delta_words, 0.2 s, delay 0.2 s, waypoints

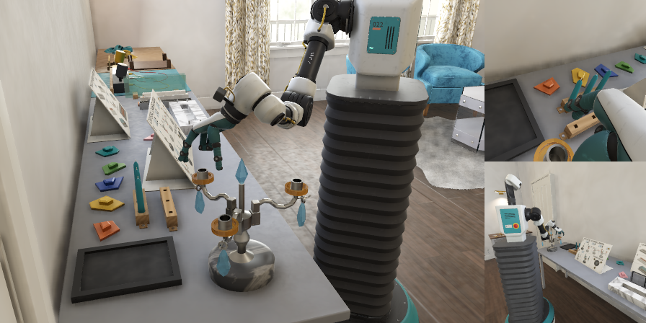R -106 435 997, -18 93 -32, -83 3 56, 96, tips 15 -12 123, 23 106 124, 6 103 126, -10 41 66, -21 39 60. Base. Camera 697, 0 40 92, 100 0 0

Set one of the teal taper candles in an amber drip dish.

R left 22 up 18 away 18 tipright 1 close 11t500511501i500488501m501490499r500500500l500500500 B500500500
